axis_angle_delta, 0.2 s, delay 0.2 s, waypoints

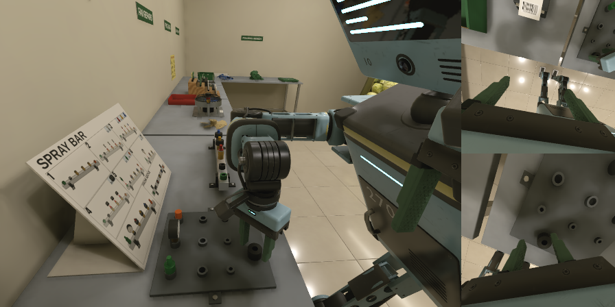R 418 -2 916, 0 -1 -100, 66 -75 0, 50. L 317 246 1147, 0 0 -100, 0 -100 0, 110. Base. Camera 521 351 1303, -11 -90 -42, -99 10 4

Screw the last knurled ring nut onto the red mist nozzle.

right position: -0.6 -1.9 -2.7; rotation: 0.56 0.65 -0.52 0.2
left position: 0.0 -0.1 0.0; rotation: -0.69 -0.72 -0.09 0.3
base: 0.0 0.0 0.0
